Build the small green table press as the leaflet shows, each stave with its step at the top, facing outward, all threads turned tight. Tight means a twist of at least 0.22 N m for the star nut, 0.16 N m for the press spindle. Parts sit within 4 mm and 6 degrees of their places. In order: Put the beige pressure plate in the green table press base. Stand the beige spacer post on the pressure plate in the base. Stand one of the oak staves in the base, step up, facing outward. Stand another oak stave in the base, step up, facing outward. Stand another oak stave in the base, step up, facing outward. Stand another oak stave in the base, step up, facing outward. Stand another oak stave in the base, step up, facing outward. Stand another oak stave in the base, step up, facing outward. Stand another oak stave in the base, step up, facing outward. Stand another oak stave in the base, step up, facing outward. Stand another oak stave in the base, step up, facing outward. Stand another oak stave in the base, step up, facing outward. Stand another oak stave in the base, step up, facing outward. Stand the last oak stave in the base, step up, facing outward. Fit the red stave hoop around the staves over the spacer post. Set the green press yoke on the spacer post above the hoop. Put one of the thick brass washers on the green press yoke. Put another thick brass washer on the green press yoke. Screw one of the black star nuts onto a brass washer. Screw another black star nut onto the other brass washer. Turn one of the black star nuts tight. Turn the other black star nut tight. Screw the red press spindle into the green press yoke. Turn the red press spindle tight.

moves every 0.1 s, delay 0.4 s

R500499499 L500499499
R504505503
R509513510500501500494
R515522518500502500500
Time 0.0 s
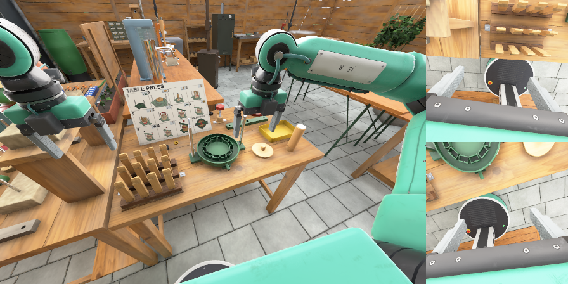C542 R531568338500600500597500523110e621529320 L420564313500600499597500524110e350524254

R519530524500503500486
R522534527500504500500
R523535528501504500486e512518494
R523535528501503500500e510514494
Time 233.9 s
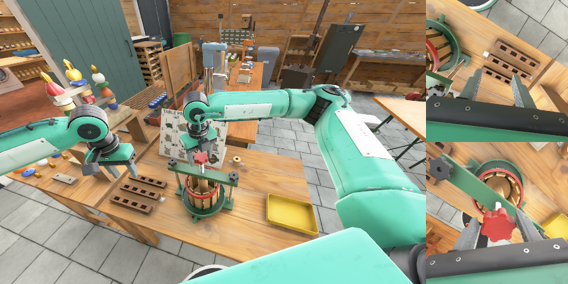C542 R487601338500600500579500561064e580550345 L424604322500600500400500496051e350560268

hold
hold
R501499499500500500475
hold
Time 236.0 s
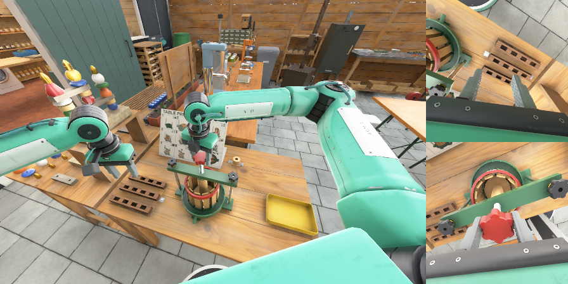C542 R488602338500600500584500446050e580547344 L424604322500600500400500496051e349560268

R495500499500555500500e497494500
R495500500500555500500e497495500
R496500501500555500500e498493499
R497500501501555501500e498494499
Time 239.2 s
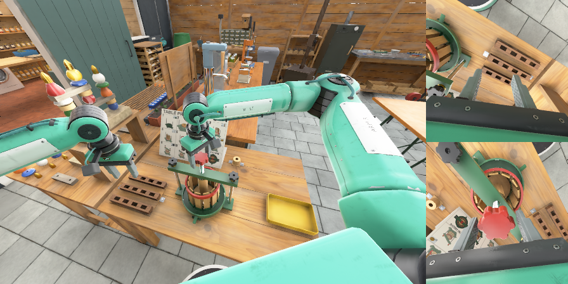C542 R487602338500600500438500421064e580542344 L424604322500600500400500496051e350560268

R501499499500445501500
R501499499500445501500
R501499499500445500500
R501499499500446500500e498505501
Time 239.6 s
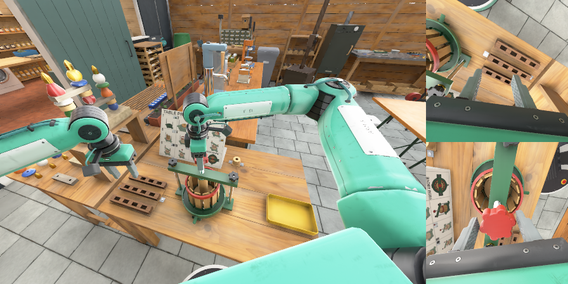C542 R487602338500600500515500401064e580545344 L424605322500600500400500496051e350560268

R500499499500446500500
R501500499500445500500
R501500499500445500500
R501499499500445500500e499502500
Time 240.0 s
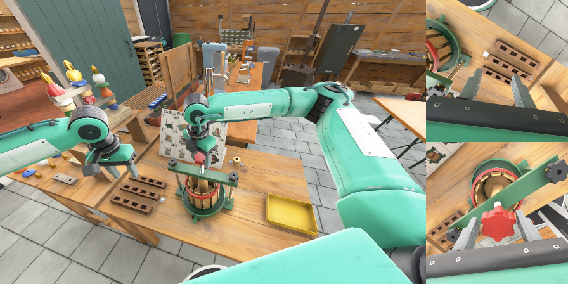C542 R487602338500600500582500443064e580548345 L424605322500600500400500496051e350560268

R501499499500445500500
R500499499500445500500
R500499499500445500500
R501500499500458500500
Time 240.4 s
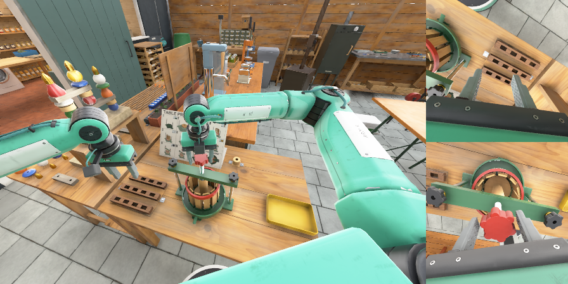C542 R487603338500600500598500521064e580550345 L424605322500600500400500496051e350560268

R501499499500480500500
R501499499500495500500
hold
R501499499500500500500
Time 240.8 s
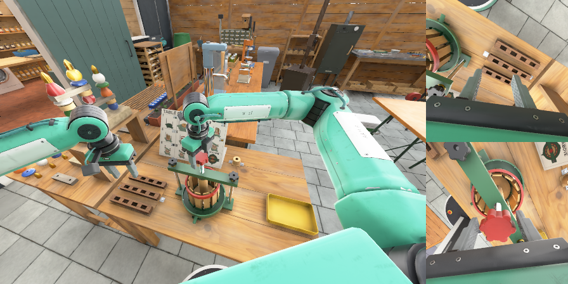C542 R487602338500600500551500586064e580551345 L424604322500600500400500496051e350560268

hold
hold
R501499499500500500475
hold
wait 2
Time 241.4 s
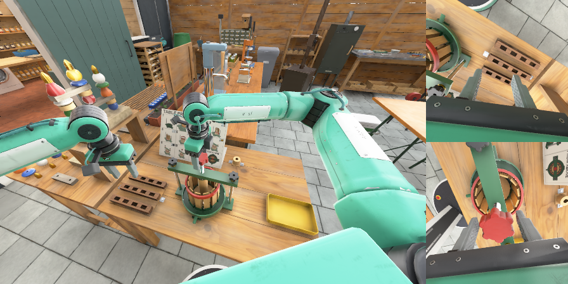C542 R487602338500600500535500594064e580552345 L424604322500600500400500496051e350560268

R501500499500513500500
R501500499500535500500e500497500
R501500499500550500500
R501500499500555500500
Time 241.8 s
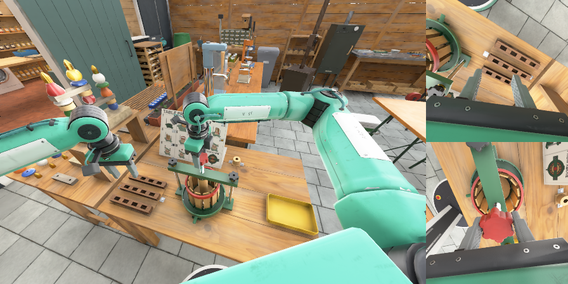C542 R487602338500600500535500594050e580552345 L424604322500600500400500496051e350560268

R500500498500556500500e499494499
R500500498501557500500
R500500498500557500500
R499500498500556500500
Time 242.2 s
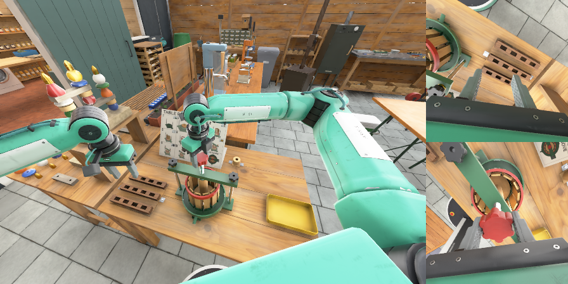C542 R487603338500600500571500570050e580551345 L424605322500600500400500496051e350560268

R499500498500556500500
R498500498500556500500
R498500498500556499500e497492500
R497500498500556499500
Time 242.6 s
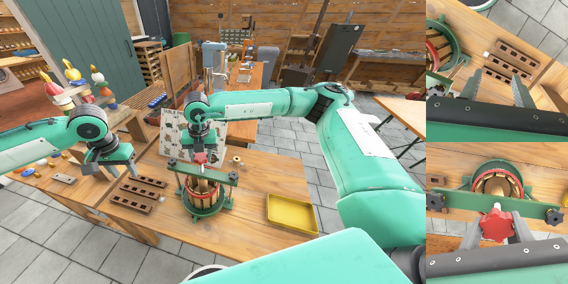C542 R487602338500600500600500494050e580547344 L424604322500600500400500496051e349559268

R497500499500556500500
R497500499500556500500
R497500499500556500500
R496500500500556500500
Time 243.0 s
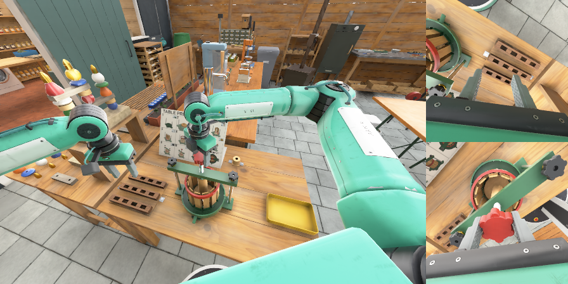C542 R488602338500600500562500422050e580546344 L424604322500600500400500496051e349559268

R496500501500557500500e497492500
R497500501500557500500
R497500501501556500500
R497500502501556500500
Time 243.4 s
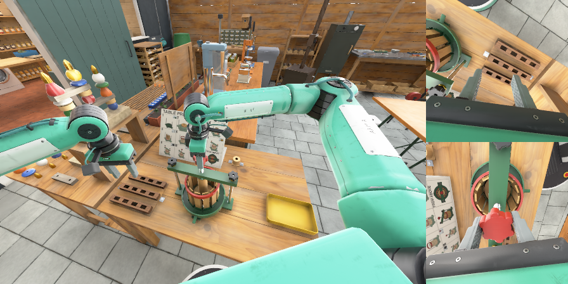C542 R488602338500600500484500401050e580544344 L424604322500600500400500496051e349559268

R498500502501556500500e497493499
R498500502501557500500
R499500502501557499500
R499500502501556499500
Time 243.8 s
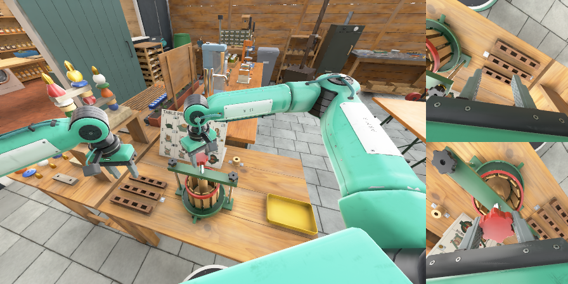C542 R488603338500600499416500446050e579542344 L424605323500600500400500496051e349560269

R500500502501552499500e497489498
R500500502500545499500
R500500502500532499514
R501500502500515499500
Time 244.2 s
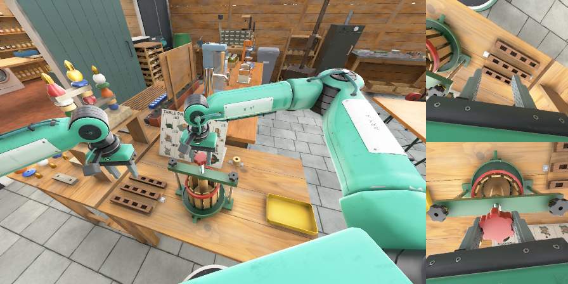C542 R487603338500600499404500527050e580539344 L424605323500600500400500496051e349560269

R501499501
R501499499500500500500
R501499498500487500500
R501499498500466500500
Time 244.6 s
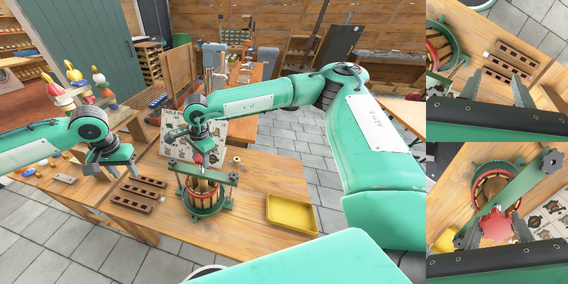C542 R487603338500600500439500579052e579535343 L424604322500600500400500496051e350560269

R501499499500450500500
R501499500500445501500
R501500499500445501500e501509502
R501499499500445500500
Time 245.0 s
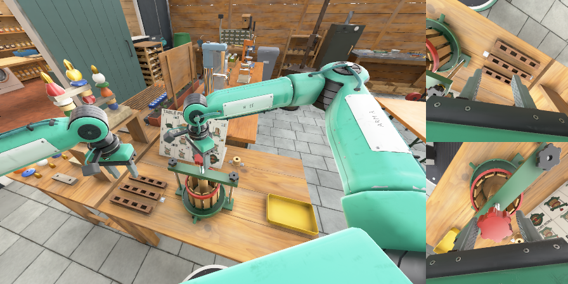C542 R487603338500600499436501577064e579535343 L424604322500600500400500496051e350560268

R501499499500444500500
R501500499500444500500
R501499499500445501500e500507501
R501499499500445501500
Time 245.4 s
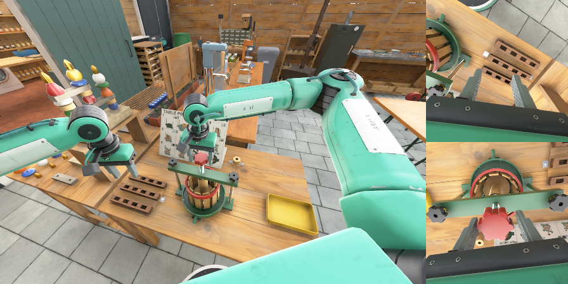C542 R487603338500600500401500511064e580539343 L424605322500600500400500496051e350560268

R501500499500445500500
R501500499500445500500e499506501
R500499499500444501500
R500499499500444501500
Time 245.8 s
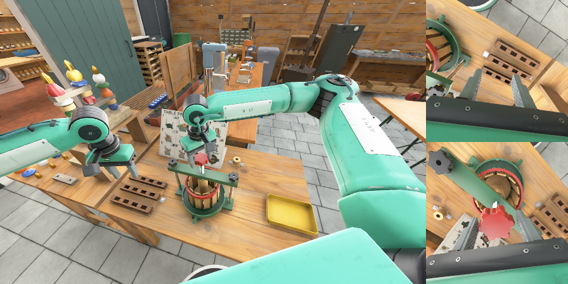C542 R487603338500600500425500434064e580542344 L424605322500600500400500496051e350560268

R501499499500445500500
R501499499500445500500e499505501
R501499499500445500500
R501500498500445500500
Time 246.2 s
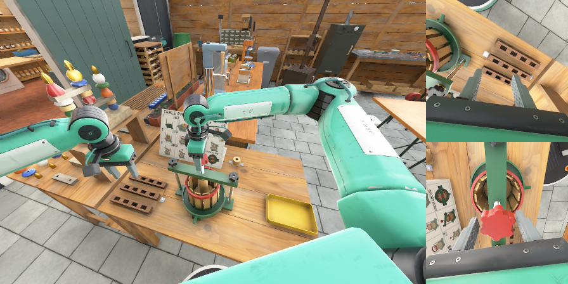C542 R487603338500600500497500400064e580545344 L424605322500600500400500496051e350560268

R501500499500444500500
R500499499500444500500e499505501
R501499499500445500500
R501499499500445500500
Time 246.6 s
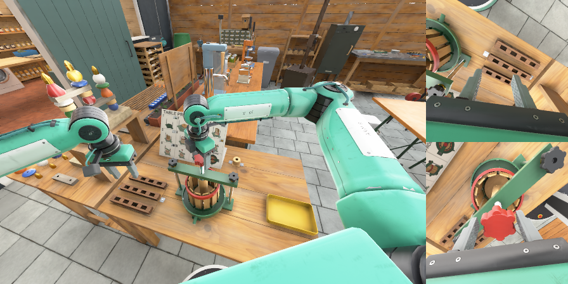C542 R487603338500600500571500430064e580547345 L424605322500600500400500496051e350560268

R501500499500445500500
R500499499500445500500e499502500
R501499499500445500500
R501499499500444500500
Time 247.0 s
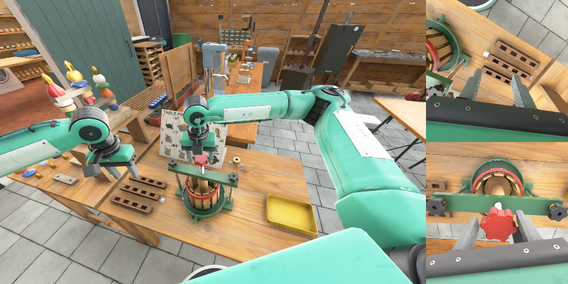C542 R487604338500600500600500505064e580550345 L424606322500600500400500496051e350560268

R501499499500457500500
R501500499500479500500
hold
hold
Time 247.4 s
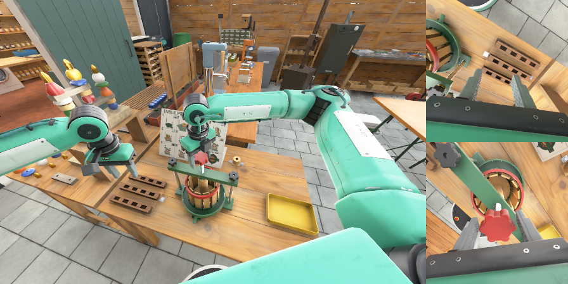C542 R487602338500600500564500577064e580550345 L424604322500600500400500496051e350559268

R500499499500507500500
R500499499500513500475
R501499499500511500500
hold
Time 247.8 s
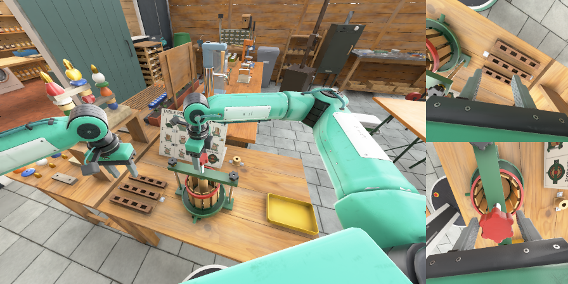C542 R487602338500600500530500596064e580551345 L424604322500600500400500496051e350559268

hold
R501499499500504500500
R501499499500523500500e500496500
R501499499500543500500
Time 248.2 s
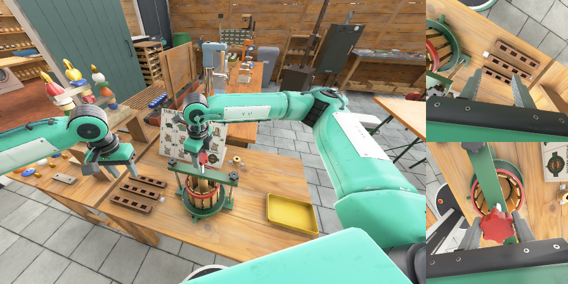C542 R487602338500600500542500591050e580551345 L424604322500600500400500496051e350559268

R501499499500553500500
R501499499500556500500
R500499498500556500500e499496500
R500499498500556500500
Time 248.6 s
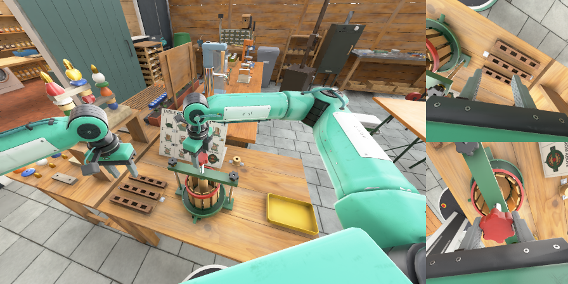C542 R487603338500600500555500584050e580551345 L425604322500600500400500496051e350559268

R499499498500556500500
R499499498500556500500e498496500
R498499498500556500500
R497499498500556500500
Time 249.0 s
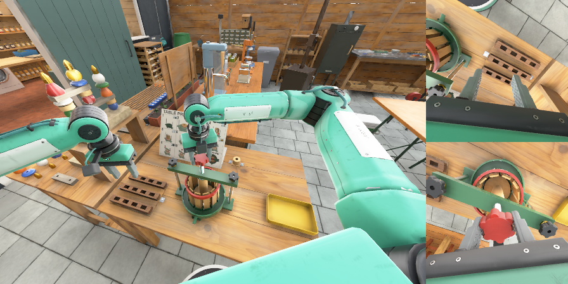C542 R487603338500600500598500518050e580550345 L424605322500600500400500496051e349560268

R497499498500555500500e496493499
R496499498500555500500
R496499499500556500500
R496499500500556500500
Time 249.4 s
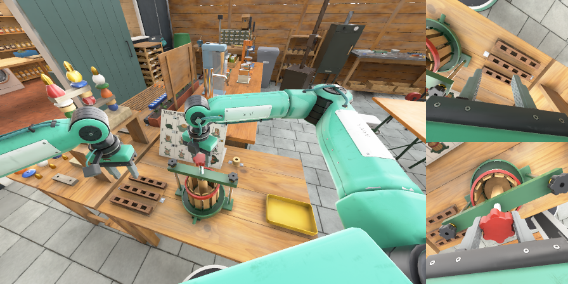C542 R487604339500600500579500439050e580549345 L424605322500600500400500496051e349560268

R496499500500556500500
R496499501500556500500e496493500
R496499501500556500500e497492500
R496499502501556500500e497494500
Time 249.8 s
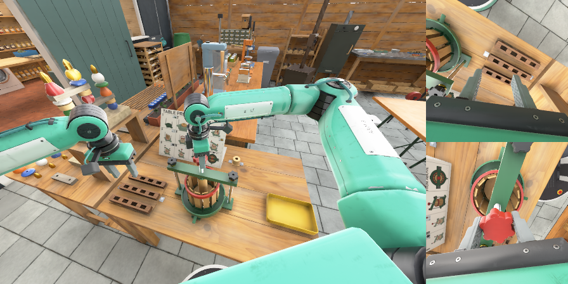C542 R488603338500600500509500400050e580544344 L424604322500600500400500496051e349559268

R496499502501556500500e497495500
R496499503501556500500e497492499
R497499503501556500500
R497499503501555500500
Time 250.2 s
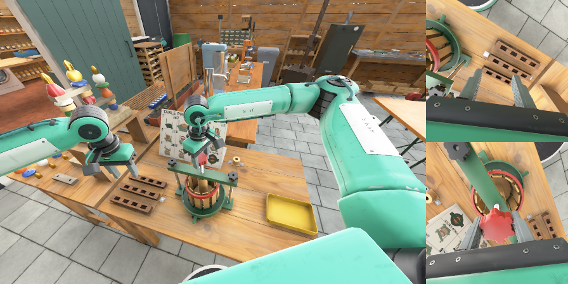C542 R488604338501600499433500426050e579543345 L424605323500600500400500496051e349560269

R498499503501551499500
R499499503501545499500
R499499503501537499500
R499499503501530499500
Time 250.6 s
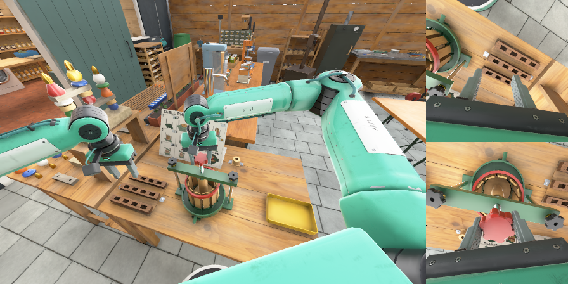C542 R487603338500600499400500500050e579540344 L424604323500600500400500496051e349560269

R500499503500523499500e497493499
R500499503500517500500
R500499503500509500500
hold
